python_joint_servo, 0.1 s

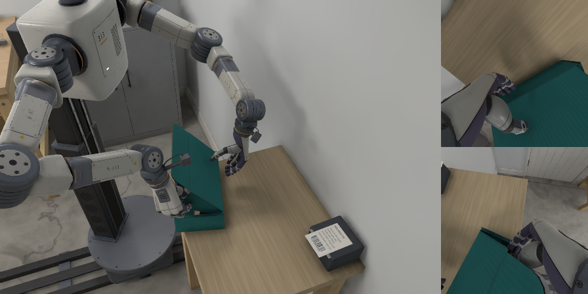R joints 86 77 -121 127 43 -56 153, 424 -306 133, 25 55 -79, 27 -83 -49, 1, tips 17 36 123, 22 52 125, 5 52 125, -12 49 121, -28 50 109. L joints 69 -1 -89 53 -89 78 -107, 497 -120 113, -74 -36 -57, -56 -14 82, 75, tips 15 -2 124, 21 -91 126, 4 -91 125, -12 -92 122, -27 -90 109. Torso joints 859. Base. Camera 638 -912 989, -13 70 -70, 98 18 0
right.servo_j([1.499, 1.349, -2.109, 2.222, 0.754, -0.984, 2.674])
right.gripper.move(0.001)
right.move_thumb(0.017, 0.036, 0.123)
right.move_index(0.022, 0.052, 0.125)
right.move_middle(0.005, 0.052, 0.125)
right.move_ring(-0.012, 0.049, 0.121)
right.move_little(-0.028, 0.050, 0.109)
left.servo_j([1.198, -0.020, -1.552, 0.930, -1.549, 1.353, -1.864])
left.gripper.move(0.075)
left.move_thumb(0.015, -0.002, 0.124)
left.move_index(0.021, -0.091, 0.126)
left.move_middle(0.004, -0.091, 0.125)
left.move_ring(-0.012, -0.092, 0.122)
left.move_little(-0.027, -0.090, 0.109)
torso.move(0.859)
base.move(0.000, 0.000, 0.000)

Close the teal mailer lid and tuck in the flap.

right.servo_j([1.499, 1.346, -2.110, 2.212, 0.765, -0.975, 2.661])
right.gripper.move(0.000)
right.move_thumb(0.019, 0.051, 0.118)
right.move_index(0.021, 0.045, 0.123)
right.move_middle(0.005, 0.048, 0.123)
left.servo_j([1.179, -0.017, -1.565, 0.965, -1.566, 1.328, -1.823])
left.gripper.move(0.074)
left.move_thumb(0.015, -0.002, 0.125)
left.move_little(-0.028, -0.093, 0.108)
